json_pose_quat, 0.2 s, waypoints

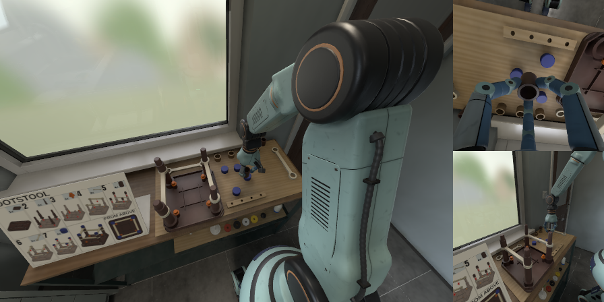R 402 -19 150, -1 -1 -100, 34 94 -1, 29, tips 0 -22 146, 19 11 146, -21 12 146. Base. Camera 44 187 743, 63 -19 -75, -29 -96 0
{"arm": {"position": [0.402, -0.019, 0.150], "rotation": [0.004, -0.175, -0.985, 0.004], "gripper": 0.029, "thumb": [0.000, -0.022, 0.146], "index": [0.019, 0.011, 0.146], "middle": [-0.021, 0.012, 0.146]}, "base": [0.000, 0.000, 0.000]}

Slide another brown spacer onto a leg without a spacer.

{"arm": {"position": [0.423, 0.013, 0.187], "rotation": [0.006, -0.172, -0.985, 0.000], "gripper": 0.015, "thumb": [0.000, -0.008, 0.140], "index": [0.001, 0.000, 0.136], "middle": [-0.003, 0.002, 0.137]}}
